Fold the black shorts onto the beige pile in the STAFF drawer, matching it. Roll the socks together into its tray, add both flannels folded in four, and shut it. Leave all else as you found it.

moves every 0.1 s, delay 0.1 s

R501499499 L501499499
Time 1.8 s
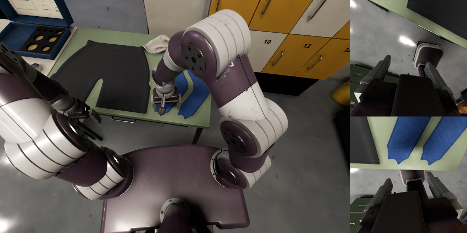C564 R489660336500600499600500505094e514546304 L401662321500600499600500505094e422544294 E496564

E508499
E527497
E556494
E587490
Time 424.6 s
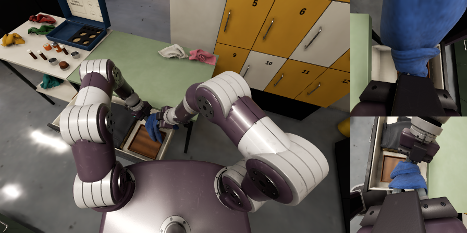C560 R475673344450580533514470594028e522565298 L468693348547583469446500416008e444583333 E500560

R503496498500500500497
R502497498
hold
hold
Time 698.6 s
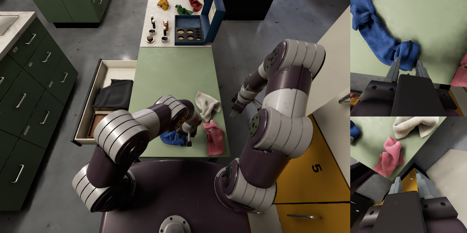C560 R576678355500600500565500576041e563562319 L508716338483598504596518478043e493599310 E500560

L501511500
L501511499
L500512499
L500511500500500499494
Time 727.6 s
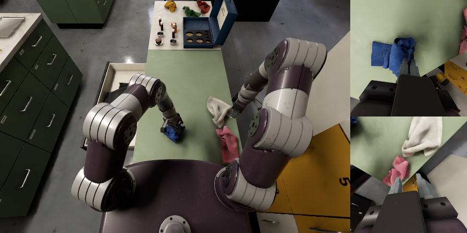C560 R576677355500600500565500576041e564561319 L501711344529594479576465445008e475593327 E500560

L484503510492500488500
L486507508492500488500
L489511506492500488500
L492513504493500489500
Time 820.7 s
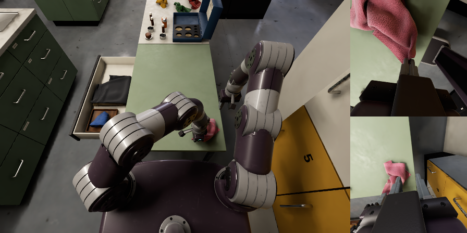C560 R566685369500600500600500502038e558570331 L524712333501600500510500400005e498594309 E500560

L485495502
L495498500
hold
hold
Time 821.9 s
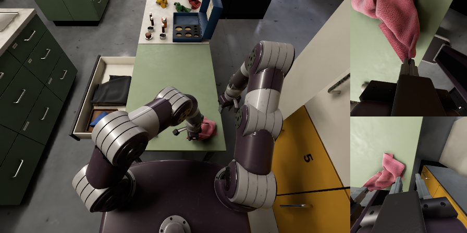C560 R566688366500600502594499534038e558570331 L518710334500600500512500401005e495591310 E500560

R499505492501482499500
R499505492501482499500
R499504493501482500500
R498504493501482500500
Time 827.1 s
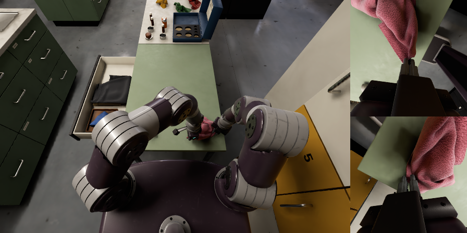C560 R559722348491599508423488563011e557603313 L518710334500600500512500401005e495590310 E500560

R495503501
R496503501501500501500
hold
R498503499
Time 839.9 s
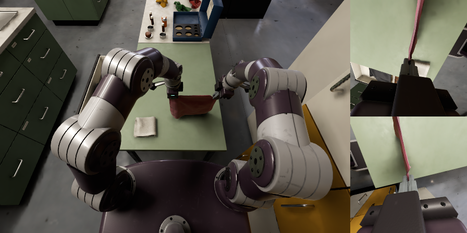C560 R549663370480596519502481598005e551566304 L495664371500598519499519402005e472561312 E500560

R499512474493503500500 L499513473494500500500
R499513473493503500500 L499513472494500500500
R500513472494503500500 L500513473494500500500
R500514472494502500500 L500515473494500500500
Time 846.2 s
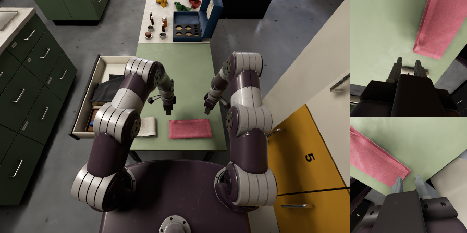C560 R547698373498600499565502576035e548583338 L486698373501600500512500401035e474585334 E500560

R498493497 L495493499
hold
hold
hold
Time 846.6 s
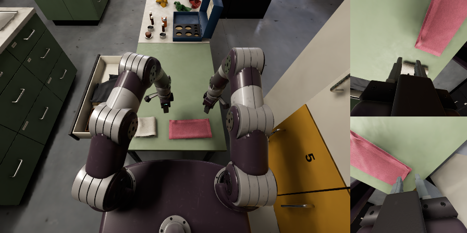C560 R546695372500600500568500573035e546577336 L484695373500600500516500401035e471580333 E500560

L499499499
R491501496501503499500 L493499498500496500500
R478505492501510499500 L483499497500489500500
R468507489501514499503 L475499496500485500503
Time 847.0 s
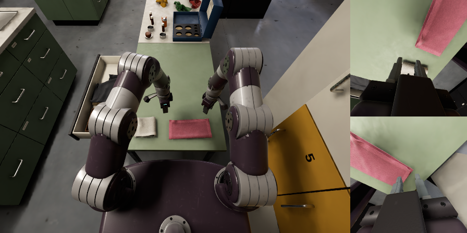C560 R543696371500600501571499570035e544577336 L482695373500600500521500402035e471580333 E500560

R464507488501514498500 L473499496500484500500
R464508488500514498500 L473499496500483500500
R465509487500515499500 L473500495500483500500
R466508487501515499500 L474499496500483500500
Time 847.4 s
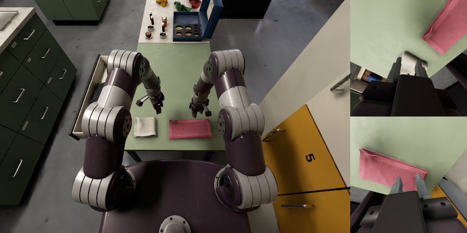C560 R528700366504600501585497553038e534579335 L470695371500600500545500411038e464578334 E500560

R466508487501515499500 L475499496500484500500
R466508488501515499503 L475499496500484500504
R466508488501515499500 L474499496500483500500
R466508488501515499500 L474499496500483500504
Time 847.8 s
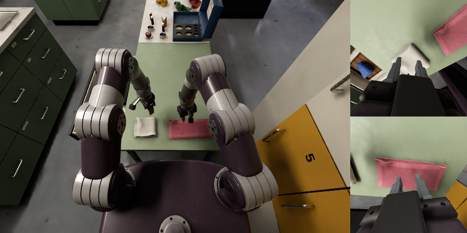C560 R513703361507600501595493532041e521582333 L459694370501600500566500425042e457576334 E500560

R466508487501515499500 L475499496500484501500
R466508487501515499500 L475499496500484501500
R466508488501515499500 L475499496500483500500
R474513489501511500500 L480499496500483500500
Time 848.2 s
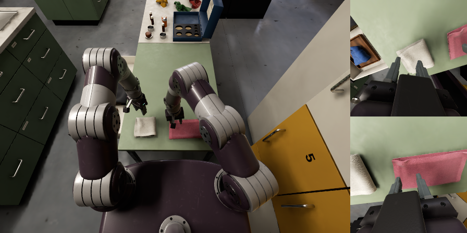C560 R498707356510600501599490509041e509587330 L448694369500600500583500445044e449576334 E500560

R485521493500505501500 L488499496500484500500
R494526495 L494499496500485501500
R496527497 L496499496500485501500
R497520497 L497499497500488500500
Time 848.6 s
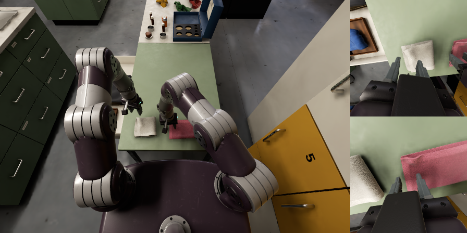C560 R491717354510600500599490502041e503596328 L442695368500600500594500467044e445575334 E500560

R499509498
hold
hold
hold
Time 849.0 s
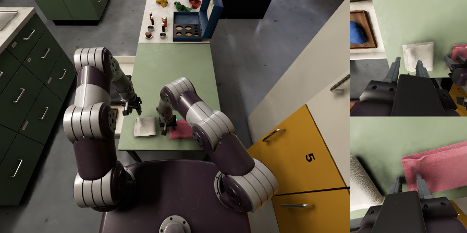C560 R491721354510600500599490502041e501601329 L442695368500600500597500474044e444575334 E500560

hold
hold
L502498500
hold
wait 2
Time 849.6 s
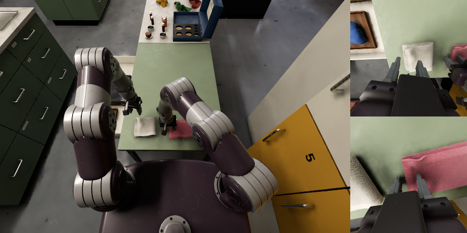C560 R490721354510600500599490502041e501601329 L442694368500600500597500474044e445575334 E500560

R503501499500500500492
R505502499500500499483
R507502499500500498500
R507502499500500497490
R507502499500500496500
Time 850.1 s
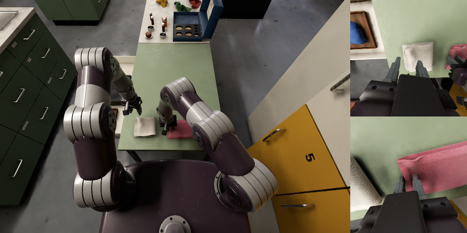C560 R492721354512599500599488502024e502601329 L442694368500600500597500474044e445575334 E500560

R507503499500500496493
R508502499500500496500 L501499499
R508503498500499496494
R506503498500499498494
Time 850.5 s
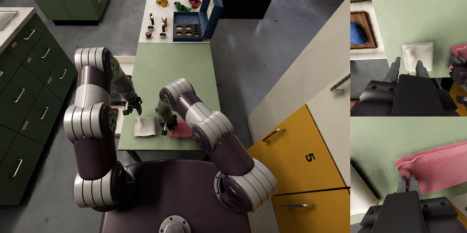C560 R494721354518598500598482501012e501602328 L442694368500600500597500474044e445575334 E500560

R504502498500500499495
hold
hold
hold
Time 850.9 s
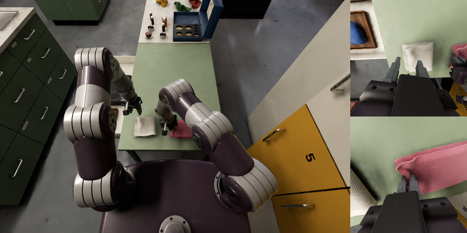C560 R495721354520598501598480502011e501602328 L442694368500600500597500474044e445575334 E500560

hold
R507489498499500508500
R512475498499500515500
R518468499499500517500
R523466499499500516500
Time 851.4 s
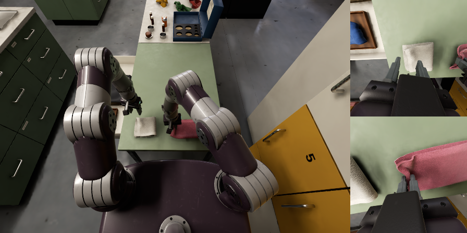C560 R498714353506600500600494502011e506594330 L442694368500600500597500474044e445575333 E500560

R524472500500500513500
R524480501500500510500
R523485501499500509500
R522486499499500509500
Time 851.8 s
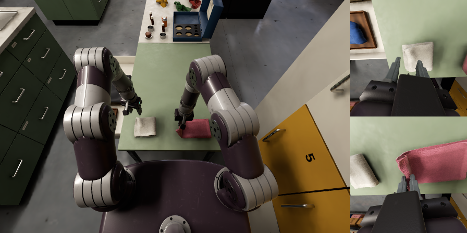C560 R507704354487599500599513502011e521582332 L442694368500600500597500474044e444575333 E500560

R523489499500500508500
R524493499500499508500
R523496499500499509500
R524497499500500509500e530502504 Le500501500
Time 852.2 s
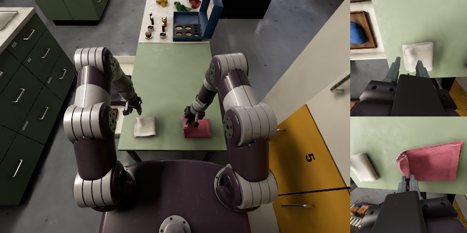C560 R517700354474596499596526502011e534579331 L442694368500600500597500474044e444575333 E500560

R524500500500500508500
R524504500500500508500
R524506499500500508500
R524507499500500508500
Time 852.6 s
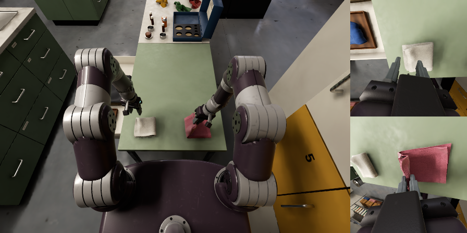C560 R528701354461592500592539502011e548581332 L442695368500600500597500474044e444575333 E500560

R522509499499500508500
R521512499499500507500
R520514499500500507500
R519514499500500506500
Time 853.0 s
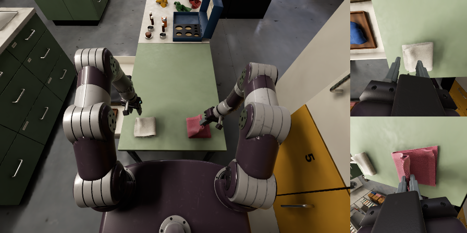C560 R537706354450586499586550502011e560589333 L442695368500600500597500474044e444575333 E500560

R513509499500500504500
hold
hold
hold
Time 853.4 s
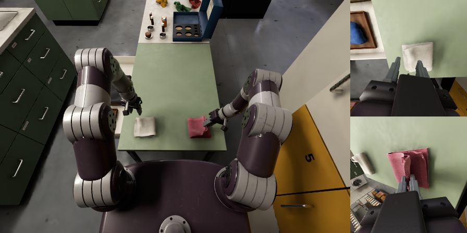C560 R542709354445584499584555502011e567595332 L442695367500600500597500474044e444575333 E500560

hold
hold
R500499500
hold
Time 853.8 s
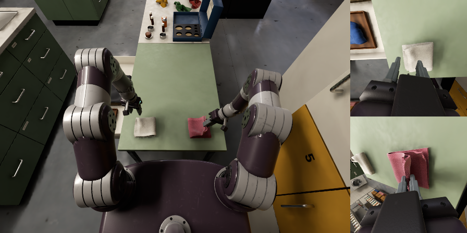C560 R542709354445584499584555502011e567595333 L442695368500600500597500474044e444575333 E500560

R500499500
hold
hold
R505507499500500504500
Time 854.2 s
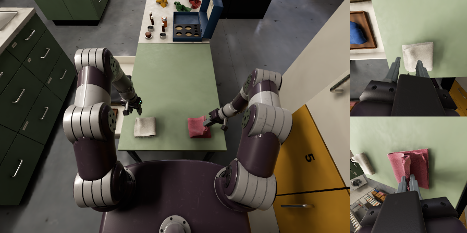C560 R542709355445584499584555502011e567595333 L442695367500600500597500474044e444575333 E500560

R510515500500500508500
R511516500500500510500
R509513500500500510500
R505507499
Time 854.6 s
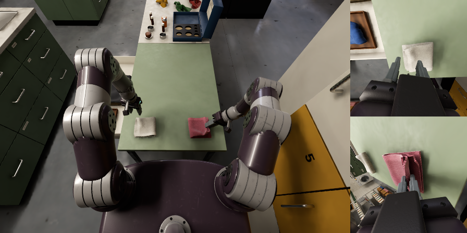C560 R545715355435576498576565501010e573605332 L442695367500600500597500474044e444575333 E500560

R501501499501501501500
hold
R499499499500500500500
hold
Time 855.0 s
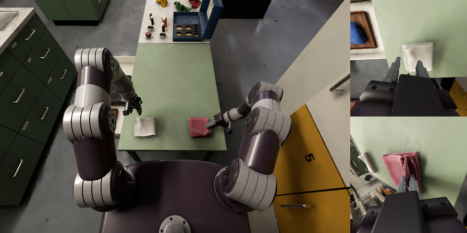C560 R546716355433574499574567501010e576609332 L442695368500600500597500474044e444575333 E500560

R499499499500500500513
R496498499
R494497499500500499514
R500497499500500497500
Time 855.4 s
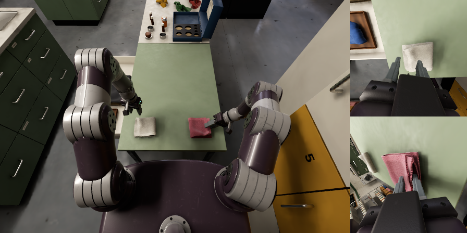C560 R545716355433574499574567501028e575609332 L442695367500600500597500474044e444575333 E500560

R507497499500500494500
R513495500501500491500
R516491500501500488506
R515482499500500485500
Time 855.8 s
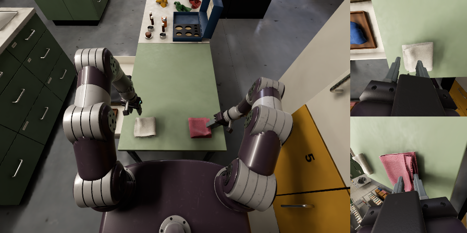C560 R549714355442581499581558502034e574604332 L442695367500600500597500474044e444575333 E500560

R512475500500500484503
R507471500500500485500
R502471501500500486503
R499471501500499486500
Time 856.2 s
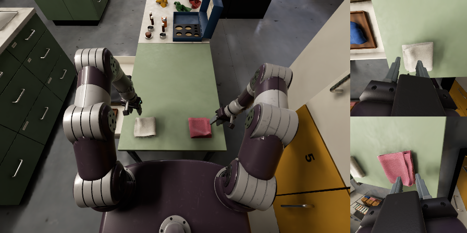C560 R554704355461592500592539501040e569588330 L442695368500600500597500474044e444575333 E500560

R499473501500499487500
R499483500500500492500
hold
hold
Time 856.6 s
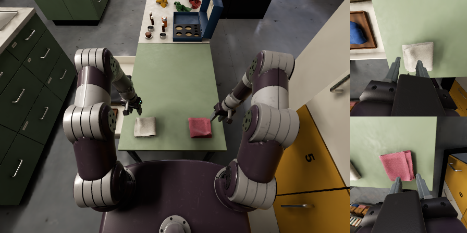C560 R554695356476597500597524502040e562575329 L442695368500600500597500474044e444575333 E500560

hold
hold
R500499499
R492502498500500497503 L506503496500497501500
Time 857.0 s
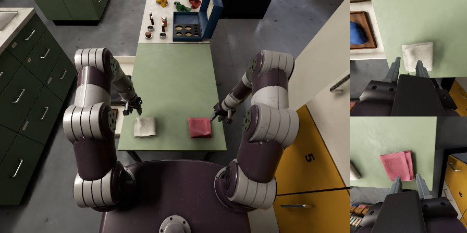C560 R554695356476597500597524502040e561575328 L442695368500600500597500474044e444575333 E500560

R478507498501499492500 L517509492500492503500
R468510497501498489500 L524512489500489504500
R465511497500499488500 L525513489501488504500
R465510497500499488503 L526514489501488504503
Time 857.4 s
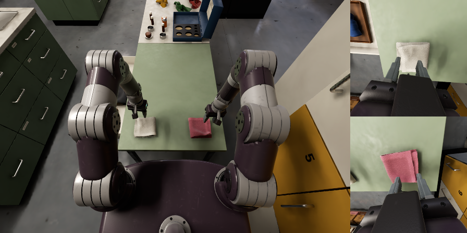C560 R544699355488599499599512503043e551576331 L449699364495600500599505486044e450577334 E500560

R466510496501499488500 L527513489500488505500
R466510497501499488500 L526513488500488505500
R466510497501500488500 L526513488501488504500
R474513497501500490500 L520515490501491503500
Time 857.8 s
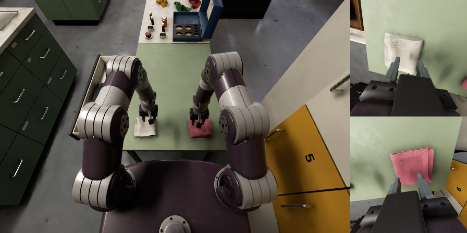C560 R528704354507600500600493506046e531579333 L461705359488599499599512505047e462582334 E500560

R487518499 L509518495
R496522500 L503521499
R499524500 L501522500
R500524499 L500522499
